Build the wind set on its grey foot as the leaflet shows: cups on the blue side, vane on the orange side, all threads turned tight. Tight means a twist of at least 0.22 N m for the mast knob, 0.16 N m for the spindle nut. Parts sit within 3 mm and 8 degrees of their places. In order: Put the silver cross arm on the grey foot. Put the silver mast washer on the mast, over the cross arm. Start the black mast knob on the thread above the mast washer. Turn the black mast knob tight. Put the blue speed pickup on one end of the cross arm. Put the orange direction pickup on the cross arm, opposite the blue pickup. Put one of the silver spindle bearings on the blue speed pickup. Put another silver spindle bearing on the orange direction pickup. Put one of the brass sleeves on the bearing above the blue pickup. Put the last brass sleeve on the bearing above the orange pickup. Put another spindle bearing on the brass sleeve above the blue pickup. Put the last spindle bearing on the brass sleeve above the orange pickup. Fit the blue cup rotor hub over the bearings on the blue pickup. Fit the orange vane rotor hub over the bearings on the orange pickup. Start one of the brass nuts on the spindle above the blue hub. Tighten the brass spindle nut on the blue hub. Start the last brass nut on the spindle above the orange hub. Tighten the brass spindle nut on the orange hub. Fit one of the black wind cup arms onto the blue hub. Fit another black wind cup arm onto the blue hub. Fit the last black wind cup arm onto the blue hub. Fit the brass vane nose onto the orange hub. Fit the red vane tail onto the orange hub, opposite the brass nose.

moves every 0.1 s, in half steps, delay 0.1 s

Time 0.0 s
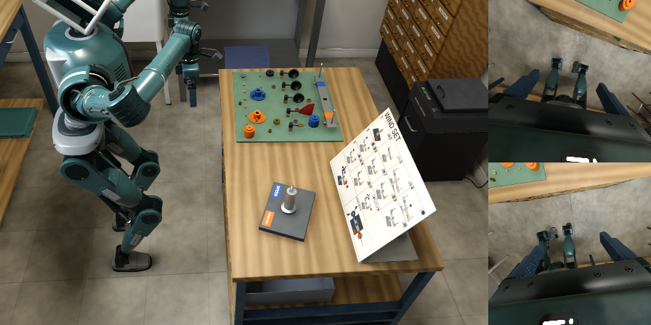C548 R464721523499600500516500401110e434678456 L453722588499600500515500401110e428678658

hold
R501504492500504500500 L499506510
R500512478500508500500 L497514528
R502524456500516500500 L497526554
R503538434500524500500 L496536580
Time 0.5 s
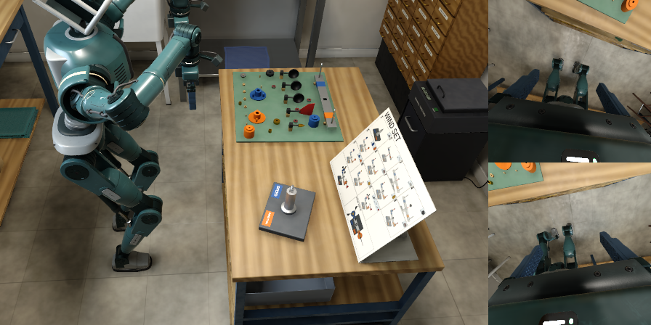C548 R464724519499600500510500400110e432681453 L452724593499600500515500401110e426680663

R498546417500530500500 L494544596e454540580
R491550413500534500500 L494546600500500498500e444542579
R483552414498536500500 L492544600e440544572
R474554415498536500500 L494546600e437548566
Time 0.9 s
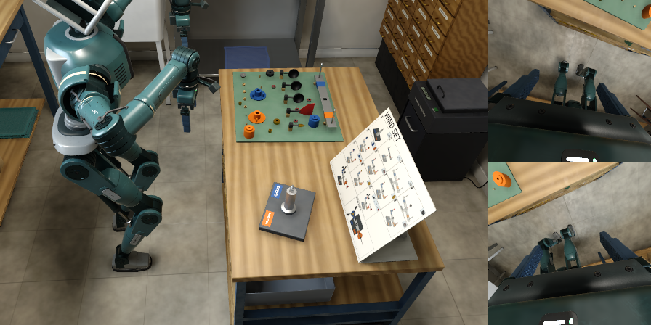C548 R463734501499600501486500401110e422695440 L451734614500600499515499401110e415689679

R466552420498534500500 L495538586
R457552423500534500500 L496530562
R449550427498532500500 L497514534
R443550432498530500500 L499506514
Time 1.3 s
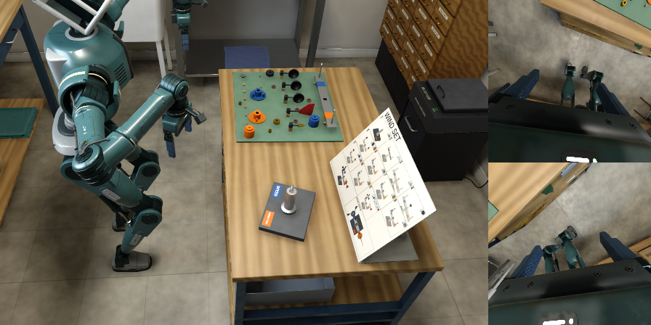C548 R454745485500600501462501407110e407714432 L450740627500600499515499401110e406696687

R449540447498522500500
R463528464500516500500
R480514480e466524499
R493506491
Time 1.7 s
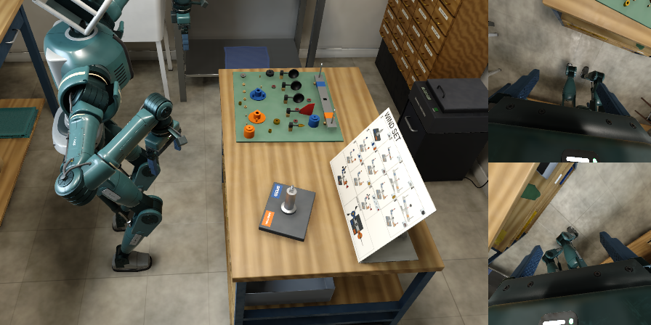C548 R446752477501600501451501413110e395727431 L450740628500600500515500401110e405697688

R498502498498500502500
hold
hold
B501499497
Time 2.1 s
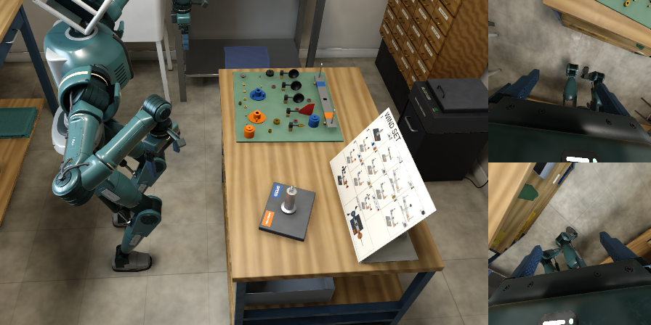C548 R446752477500600500451500413110e395726431 L450740628500600500515500401110e406696688

B505497489
R502500500 B511494477
B516491464
B521488453
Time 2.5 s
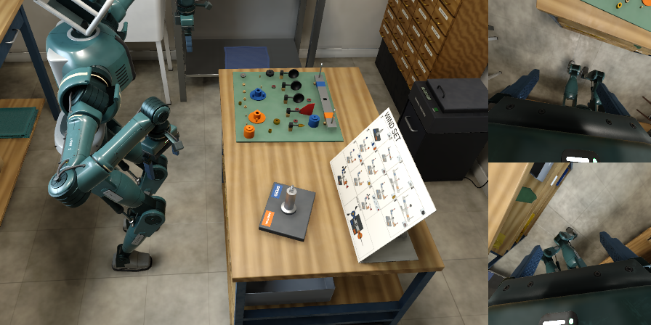C548 R445752471500600500446500416110e391726428 L458740621500600500509500400110e417696684

B525485444
B528483436
B531481429
B533479424
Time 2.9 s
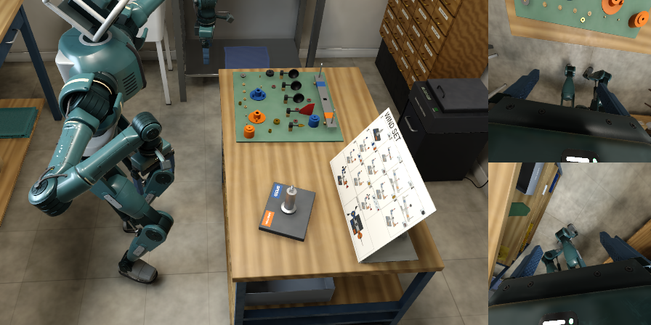C548 R439752453500600500432500427110e379726420 L479740599500600500491500400110e450696667

B535478420
B535477419
B535478419
B534478422
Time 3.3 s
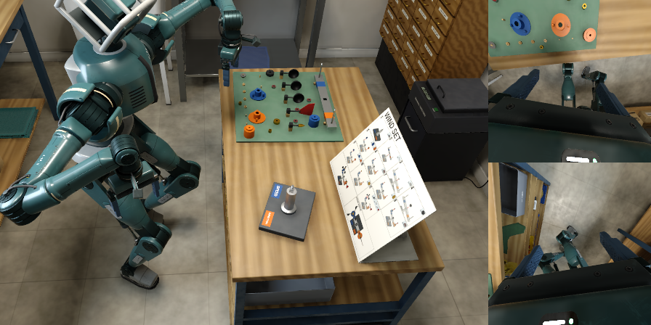C548 R428752432500600500417500445110e361726414 L500740564500600500468500405110e488696637

B533480425
B530481431
B527484438
B523486447
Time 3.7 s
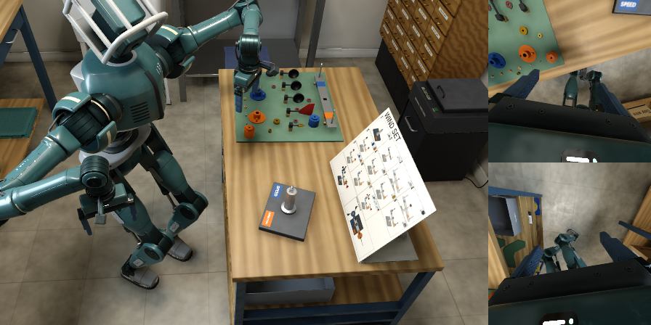C548 R414752416500600500407500463110e345726412 L511740530500600500449500414110e515696605

B519489457
B514492468
B509495480
hold
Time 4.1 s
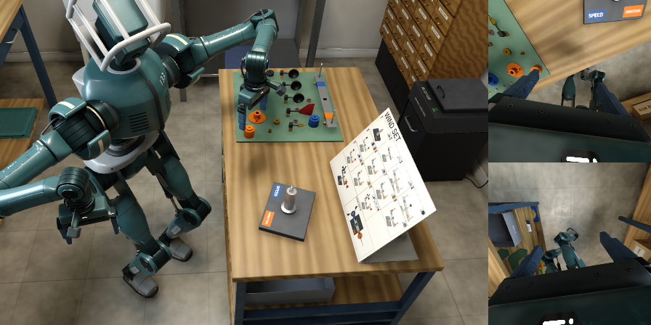C548 R405752409500600500404500472110e337726413 L514740513500600500441500419110e525696587

hold
hold
B500500499
L496500496500498502500
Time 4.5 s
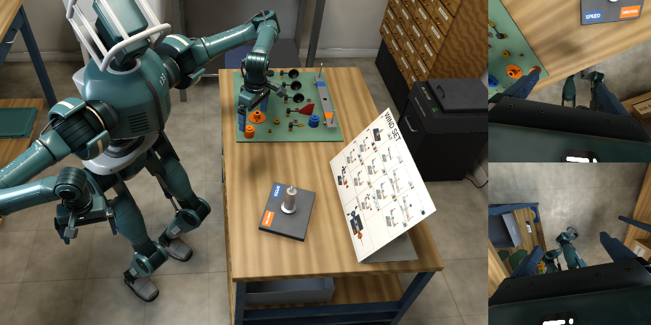C548 R405752410500600500404500473110e336726413 L514740514500600500441500419110e525696587

L489502493497496508500
L479504490493494511500e498498504
L471504485490492517500e497496508
L462500480488488521500e497498508
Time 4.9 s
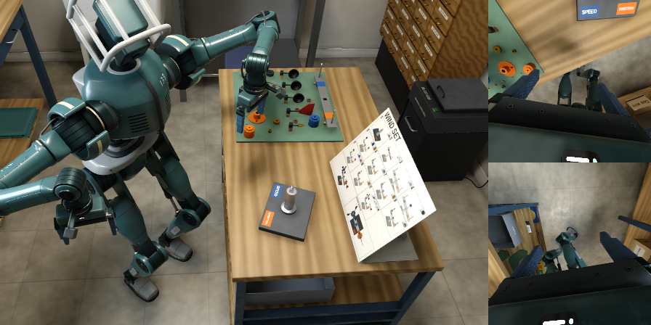C548 R405752410500600500404500473110e336726413 L510741511492600496444492417110e525696587

L454498473485484527500e497500506
L447496471485482533500e497500510
L441490466484478539500e495494510
L438480460481472544500e495498512
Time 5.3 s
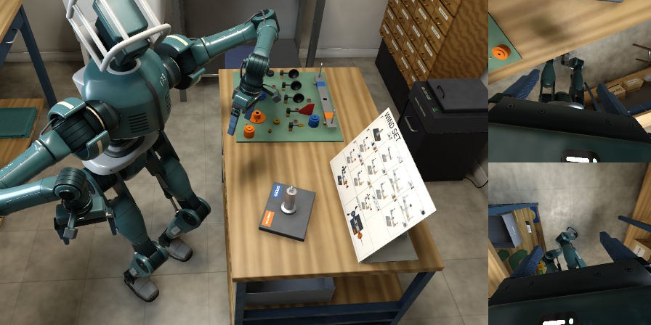C548 R405752410500600500404500473110e336726413 L500740505471594483460472413110e525696589

L436472453483466551500e497502512
L439462450482460557500e495500514
L447450446484454561500e492498515
L458438441485448565500e492498517
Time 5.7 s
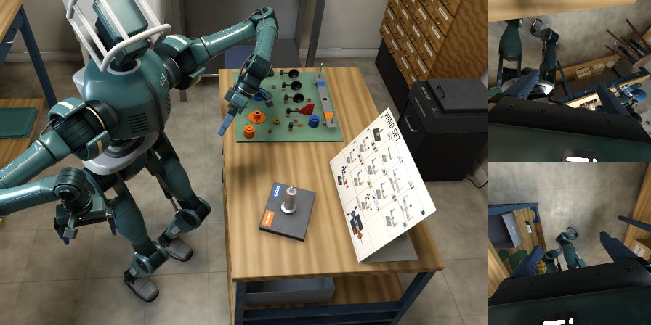C548 R405752410500600500404500473110e336726413 L487732495446575460501454411110e524695591

L472430437489444571500e494500516
L492426435492440578500e494500516
L517422435494434580500e492502517
L542424438498430584500e492504521
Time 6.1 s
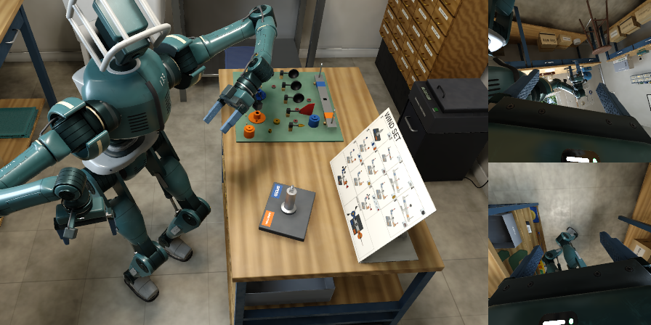C548 R405752410500600500404500473110e336726413 L485717481440540431560466428110e522695594

L566428442499428588500e492504517
L592434449501426591500e492500515
L611444459505424595500e492498515
L623456472504424599500e493498513
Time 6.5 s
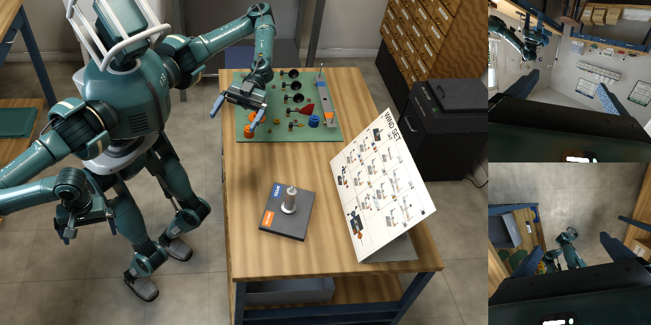C548 R405752410500600500404500473110e336726413 L503703470469511406594521472110e521694597

L632472489504424601500e493500513
L634494507506424601500e493502513
L626516525506426603500
L613542539508428601500
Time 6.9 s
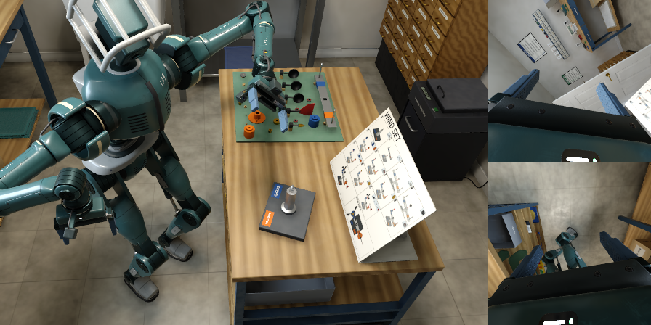C548 R405752410500600500404500473110e336726413 L530702471517511402557580519110e519694600

L597560552510428598500
L576576566513430594500
L551586575515432588500
L524592581520434584500
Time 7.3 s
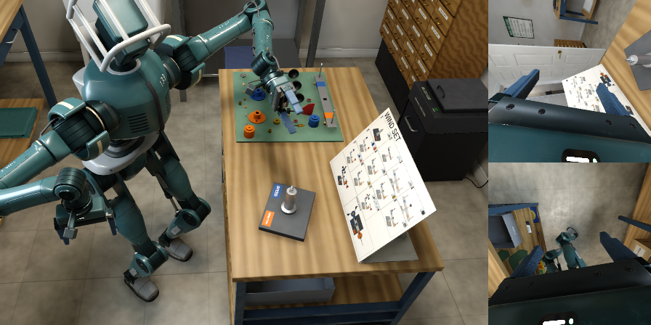C548 R405752410500600500404500473110e336726413 L546717484546542422480591537110e518694602

L502588585522438579500
L483582587525442573500
L469574587525446567500
L455564584526452559500
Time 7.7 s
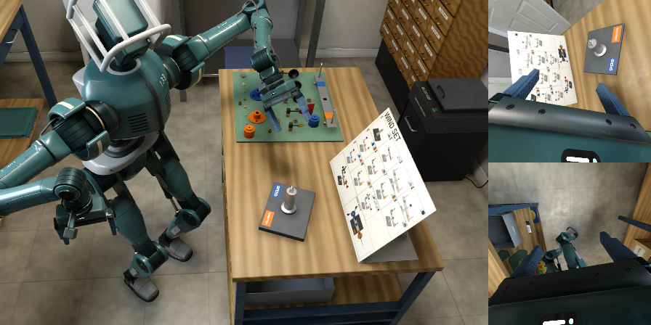C548 R405752410500600500404500473110e336726413 L543734502542577452424558528110e517694604

L448552579529458553500
L444538575529462547500
L445526569528466543500
L446518561524472537500e496494504
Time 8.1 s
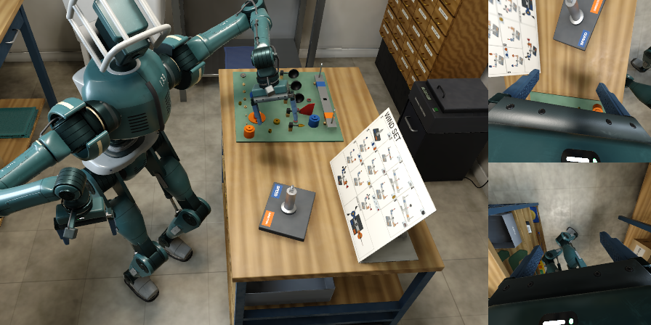C548 R405752410500600500404500473110e336726413 L532743518521595479404524511110e516695605

L452512554523478530500
L459506544522482524500
L466502535518486520500
L473500527513490515500
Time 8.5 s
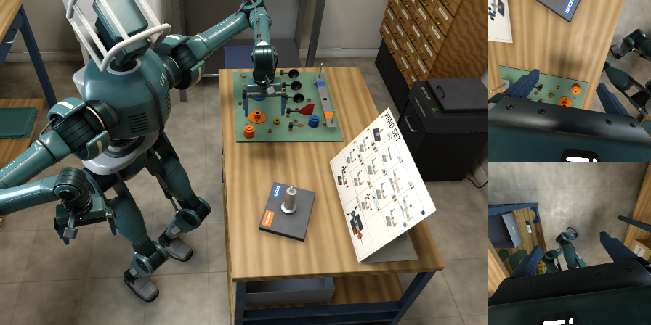C548 R405752410500600500404500473110e336726413 L523744528505600496400505500110e516694605

L482500518509494511500
L491500509
hold
hold
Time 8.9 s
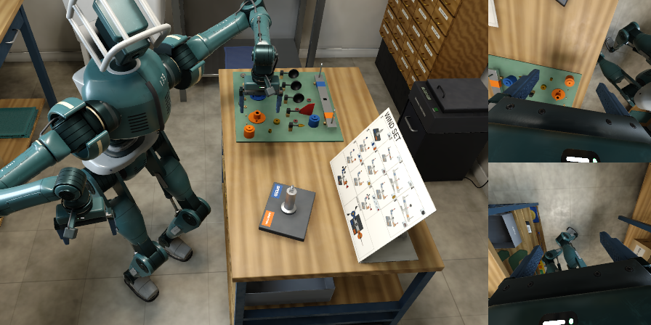C548 R405752410500600500404500473110e336726413 L520744531500600500400500497110e515694606

L500500500
hold
L504502504
L515506516500498500500
L531514531
L551524551
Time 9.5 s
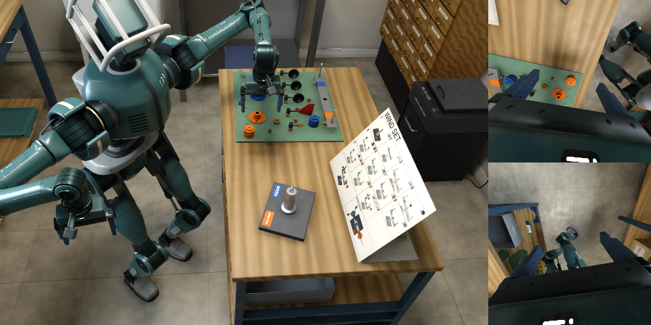C548 R405752409500600500404500473110e336726413 L524746534500600499400500496110e514697609

L566532567502500500460
L571536575502500500460
L571536575502500498460
L573536576500500498460
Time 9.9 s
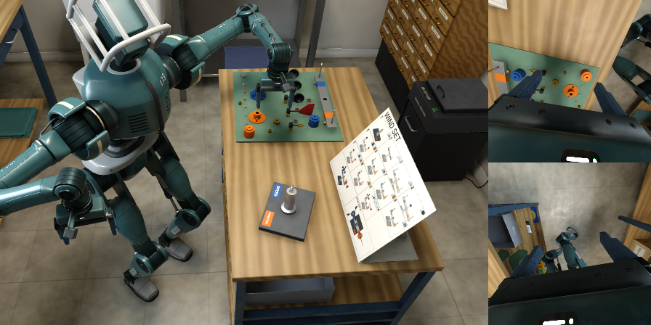C548 R405752410500600500404500473110e336726413 L538753548500600500400500496091e510708617

L573534574500500498460
L573534576502500500468
L573534576
L573534574
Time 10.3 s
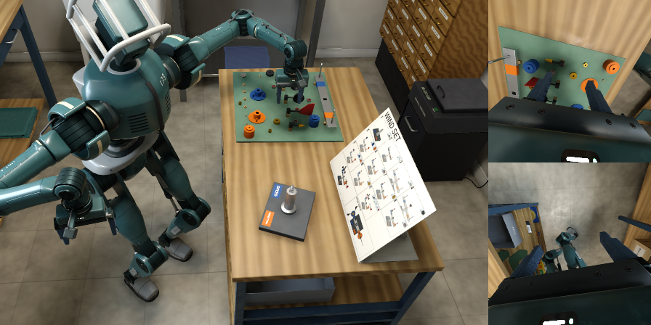C548 R405752410500600500404500473110e336726413 L553760564499600500400499496055e506714622

L573534574
L573534574
L573536574
L573534574
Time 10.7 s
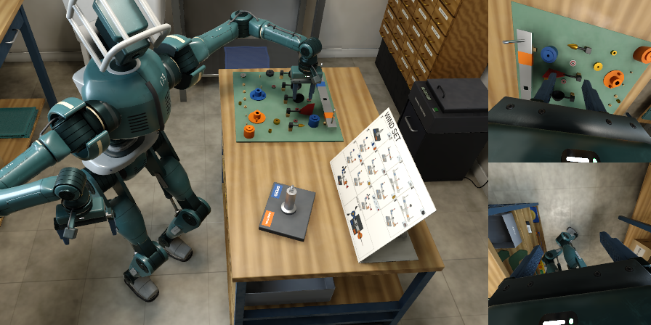C548 R405752410500600500404500473110e336726413 L567767579499600500400499496050e506715622

L573534574
L575534572
L573536572
L571538569
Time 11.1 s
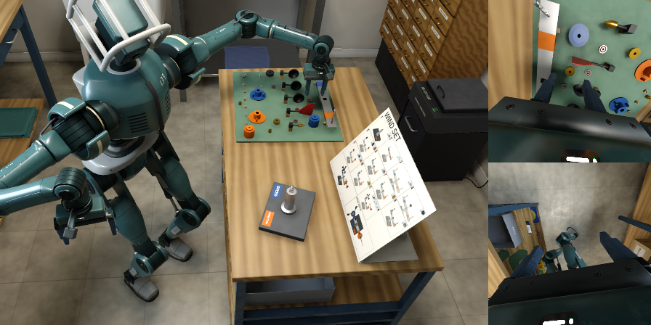C548 R405752410500600500404500473110e336726413 L582775595499600500400499496050e511713616

L566540563
L550538543
L532530525
L515516510
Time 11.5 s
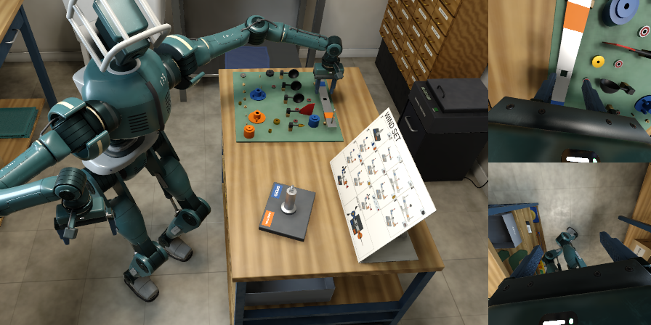C548 R405752410500600500404500473110e336726413 L592783605499600500400499496050e519714606

hold
L502500496500498498500
hold
L500500500
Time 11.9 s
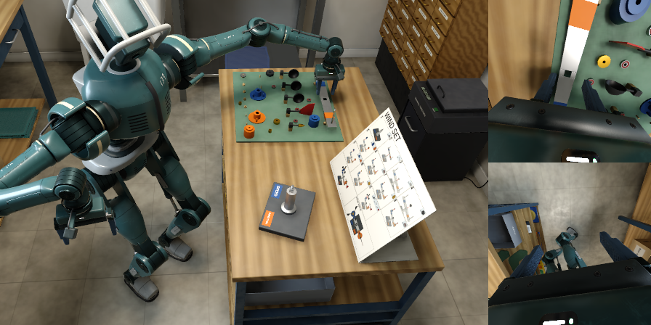C548 R405752410500600500404500473110e336726413 L593783605500600500400500495050e519714606

L500502500
L504514498
L506528499
L506538499
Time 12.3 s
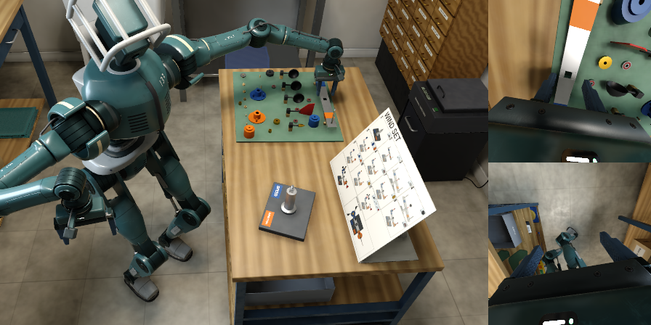C548 R405752410500600500404500473110e336726413 L594786605500600500400500495050e520715604

L504540498
L502534498
L500522500
hold
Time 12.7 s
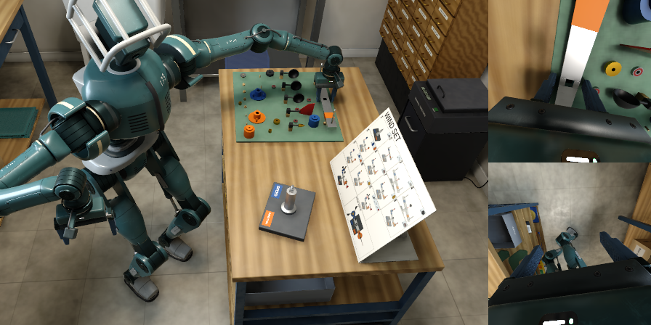C548 R405752410500600500404500473110e336726413 L594793605500600500400500495050e522718602

hold
L500500500500500500460
L500500500500500500460
L500500500500500500460
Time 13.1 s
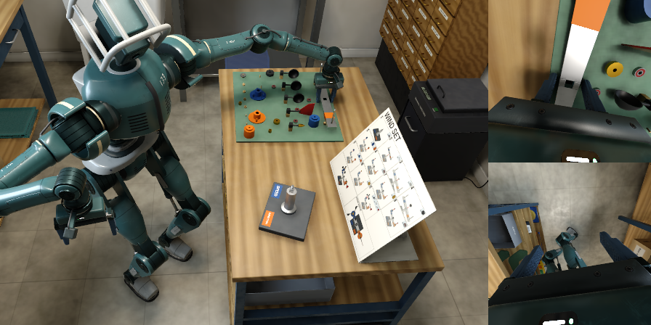C548 R405752410500600500404500473110e336726413 L594793605500600500400500495040e522718602

L500500500500500500460
hold
hold
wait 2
L500480498
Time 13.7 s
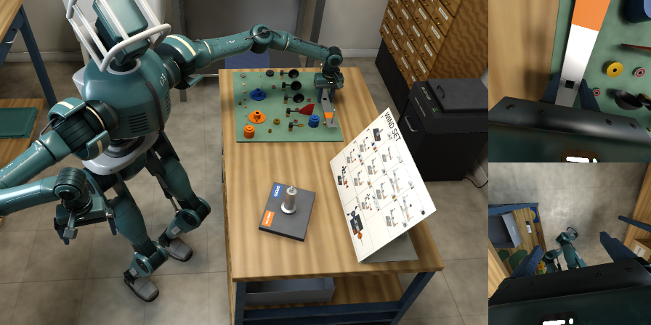C548 R405752410500600500404500473110e336726413 L594793605500600500400500496036e522718602

L499456494
L493430473500502500500
L485416448500504500500
L479418426500506500500e479466524
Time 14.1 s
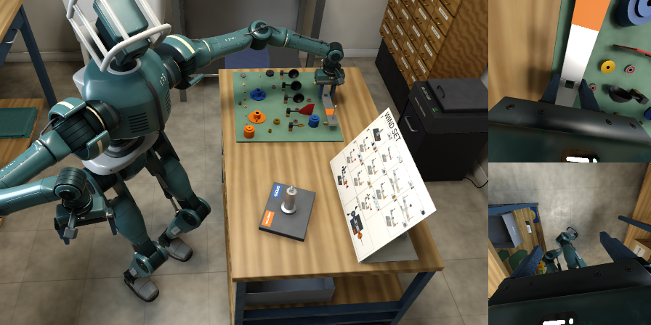C548 R405752410500600500404500473110e336726413 L593783602500600500400500496036e519713607

L475430413498506500500e488472515
L470450400498508500500e495480506
L468466394500508502500e503488494
L469476392500508502500e508484485
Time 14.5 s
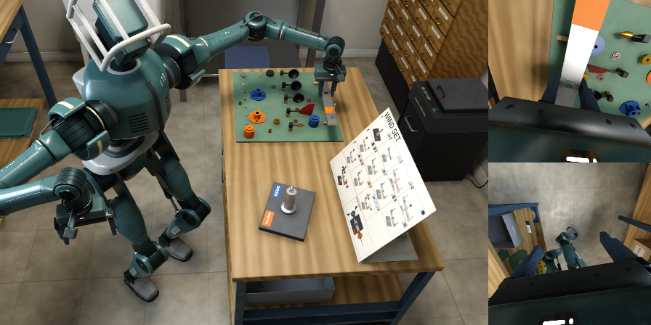C548 R405752410500600500404500473110e336726413 L588771583500600500400500501036e517709608

L469480390498508500500
L469480390498508500500
L467478388500510500500
L467480390500510502500
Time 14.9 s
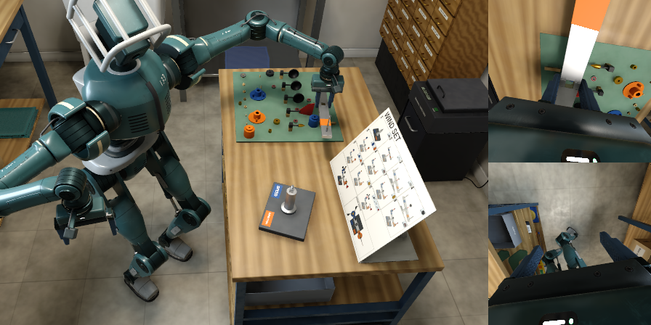C548 R405752410500600500404500473110e336726413 L581766560500600500400500506036e520706603

L469480390500508500500e521474452
L469478392498508500500
L469476390498508500500
L467480392500508502500
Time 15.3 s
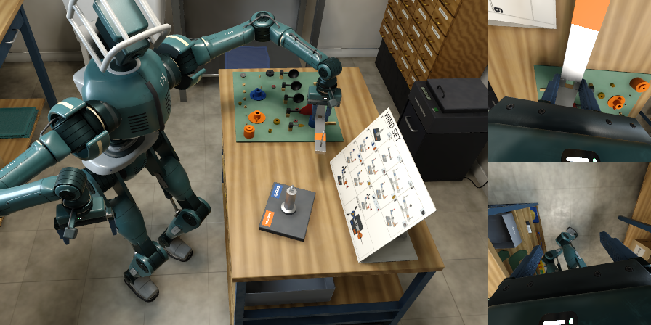C548 R405752410500600500404500473110e336726413 L575762538500600500401500513036e525701592

L469480390500508500500
L469480390500508500500e516478423
L467480390498508500500e512478421
L467482390498508500500e508482418
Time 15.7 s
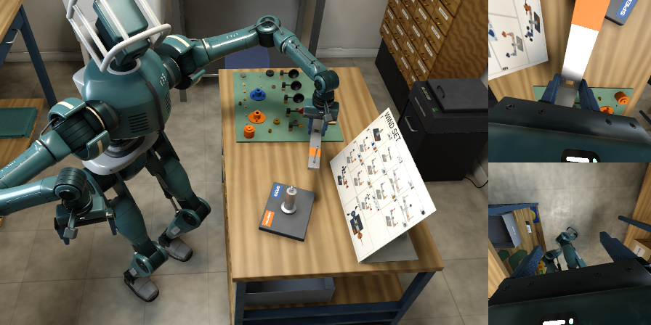C548 R405752410500600500404500473110e336726413 L568759515500600501402500518036e528697576

L467486392498508500500e507488412
L469490392500508500500e501492410
L469494390500508500500e495498407
L469498390500508500500e490502402
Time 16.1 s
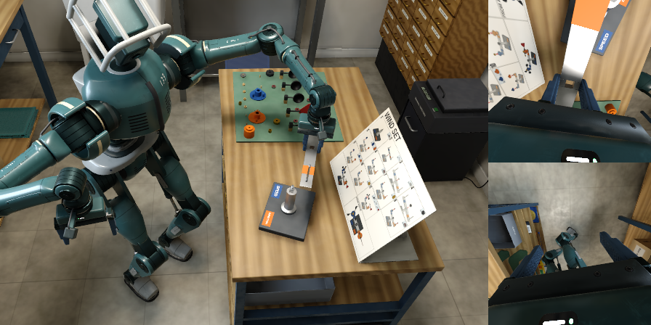C548 R405752410500600500404500473110e336726413 L561756492500600501403500524036e529695557

L467498390500508500500e484506400
L467498390498508500500e478510399
L468500396498508500500e470510400
L476504419e472516419
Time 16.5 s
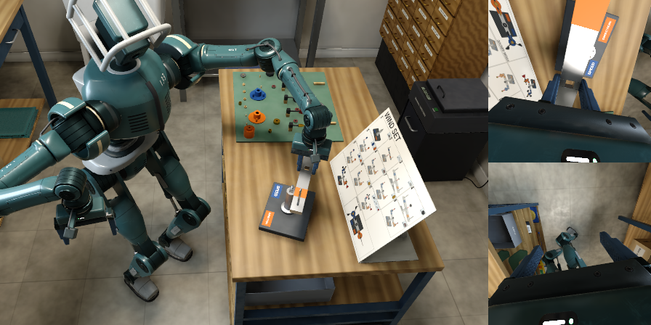C548 R405752410500600500404500473110e336726413 L554756469499600500404499529036e524697535

L483506444e478516441
L493504473e489508471
L497502490
hold
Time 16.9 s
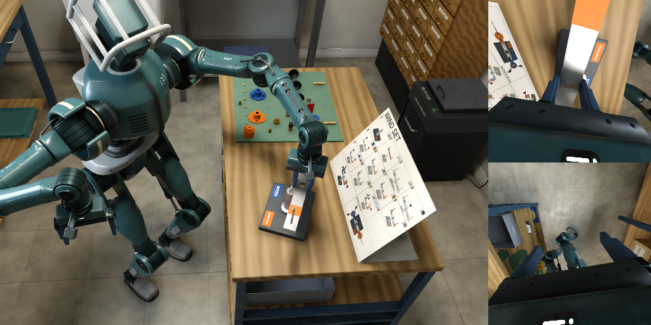C548 R405752409500600500404500473110e336726413 L551758459500600500405500531036e521700527

hold
L493500507
L486502515
L482504520
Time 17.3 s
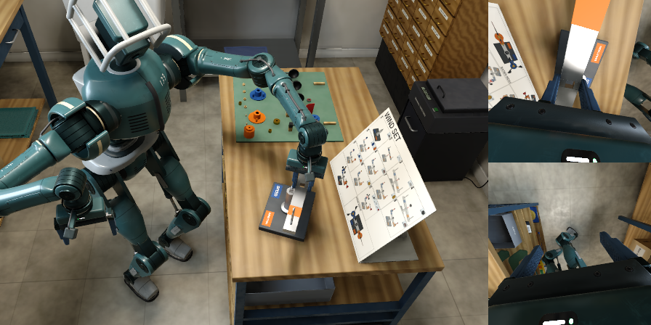C548 R405752409500600500404500473110e336726413 L550758459500600500405500531036e522699530

L478506522
L478506520
L482506518
L489510511
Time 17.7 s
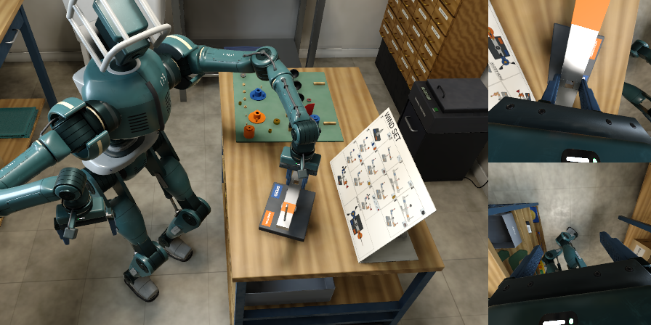C548 R405752410500600500404500473110e336726413 L546760463500600500405500531036e524698536

L498516504
L500522500
L500522500
L498518500
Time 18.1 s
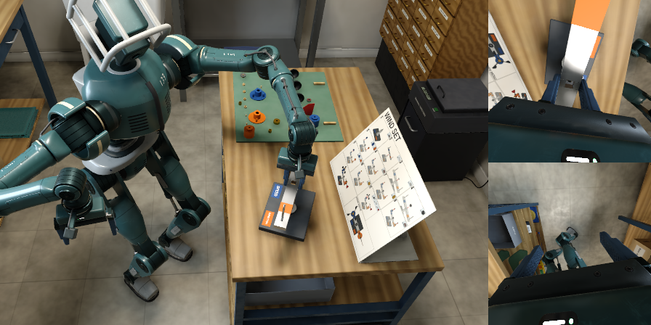C548 R405752409500600500404500473110e336726413 L546764464500600500405500531036e525700536

L500514500e498498498
L500510500e498496498
L500506500e500502498
L500504500
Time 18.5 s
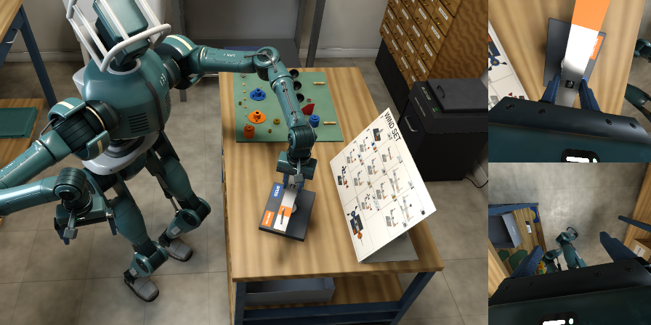C548 R405752410500600500404500473110e336726413 L545767464500600500405500531036e525700536

hold
hold
L500502500
L500506500
L500510500
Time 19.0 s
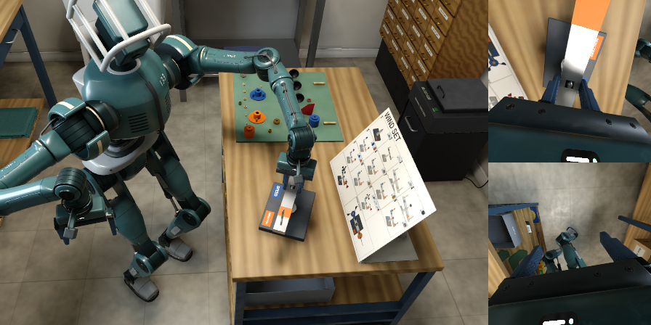C548 R405752410500600500404500473110e336726413 L545768464500600500405500531036e525701536

L500508500
L500504500
L500502500500500500511
hold
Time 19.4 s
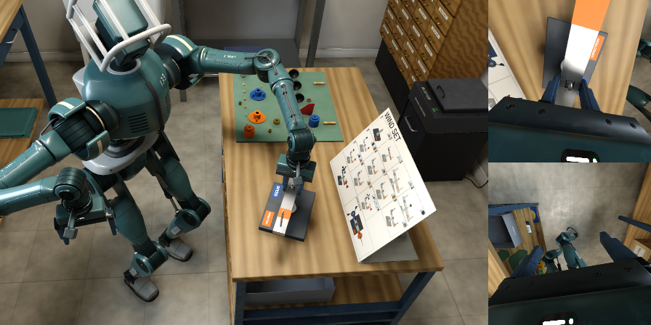C548 R405752410500600500404500473110e336726413 L545769464500600500405500531037e525701536

hold
hold
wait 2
R500496500 L500498500
R500486500e500486500 L500486500e500482500
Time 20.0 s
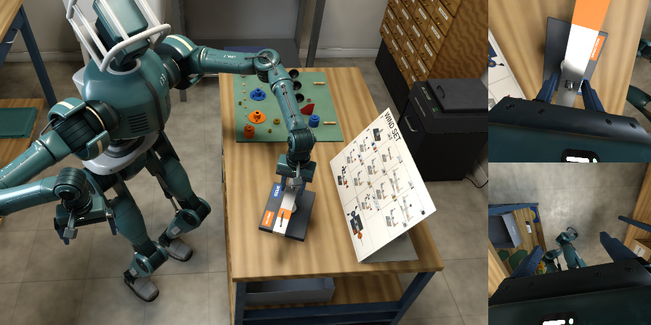C548 R405752410500600500404500473110e336726413 L545769464500600500405500531047e525702536

R500470500e500468500 L500468500e500466500
R500456500e500456500 L498454500e500454500
R500446500e502452498 L498448500e500452500
R500442500e502448498 L500444500e500448500
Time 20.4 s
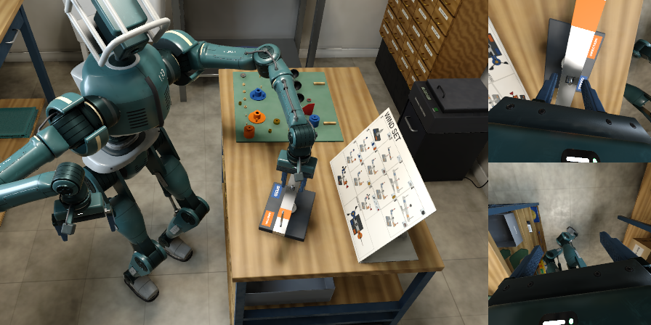C548 R405745410500600500404500473110e337718412 L545762464500600500405500531047e525693536

R500448500e500450500 L502448500e500450500
R500452500e500452500 L500450500e500452500
R500452500e500452500 L500452500e500452500
R500452500e500452500 L500454500e500452500
